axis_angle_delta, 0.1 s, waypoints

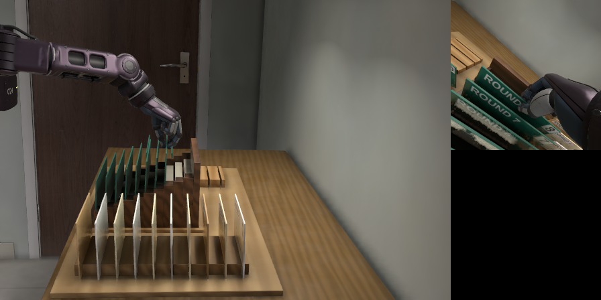R 554 -296 190, 3 3 -100, 100 0 3, 0, tips 12 34 104, 19 45 105, 5 45 105, -9 36 47, -19 35 42. Base. Camera 567 -1555 521, 10 96 -26, 100 -9 4

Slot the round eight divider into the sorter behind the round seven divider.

position: 0.0 0.4 -0.7; rotation: -0.89 0.39 -0.24 2.1; gripper: 0.0; thumb: 0.1 1.2 -0.4; index: -0.1 -0.7 -0.3; middle: 0.0 -0.5 -0.3; ring: 0.1 -0.2 0.1; little: 0.0 0.0 0.0
base: 0.0 0.0 0.0
